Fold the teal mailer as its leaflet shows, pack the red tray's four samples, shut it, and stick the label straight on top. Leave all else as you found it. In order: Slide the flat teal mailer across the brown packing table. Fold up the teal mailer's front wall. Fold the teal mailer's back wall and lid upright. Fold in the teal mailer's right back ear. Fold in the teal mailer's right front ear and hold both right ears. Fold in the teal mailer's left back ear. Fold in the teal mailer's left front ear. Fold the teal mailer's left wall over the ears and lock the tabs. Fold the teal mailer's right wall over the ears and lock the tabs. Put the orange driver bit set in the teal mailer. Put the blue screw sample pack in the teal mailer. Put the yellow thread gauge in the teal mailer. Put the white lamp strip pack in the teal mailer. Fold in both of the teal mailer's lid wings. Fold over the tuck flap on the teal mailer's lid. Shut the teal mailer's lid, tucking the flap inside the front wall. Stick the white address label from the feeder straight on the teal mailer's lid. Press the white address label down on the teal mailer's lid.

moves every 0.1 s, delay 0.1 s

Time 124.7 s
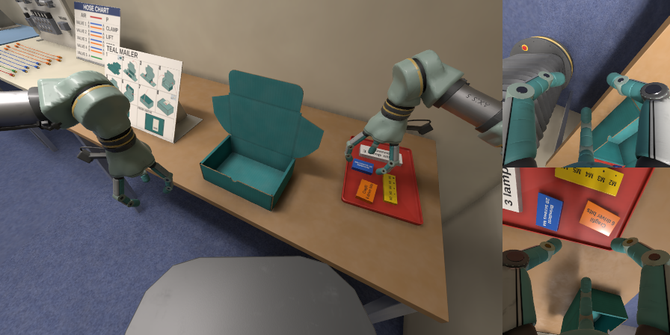C547 R585604354500600500439500421077t500454647i540523647m460523647e623556297 L437602328500600499450501586066t500541646i536479647m465480647e378535290 E499547

B503472525
B502483516
hold
hold
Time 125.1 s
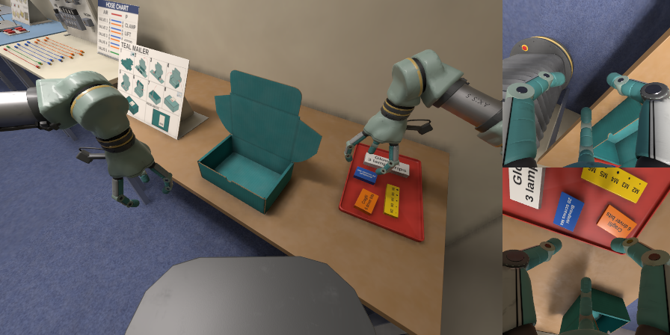C547 R584604354500600500439500421077t500454647i540523647m460523647e621555296 L437602327500600499450501586066t500541646i536479647m465480647e376535291 E499547

hold
hold
hold
hold
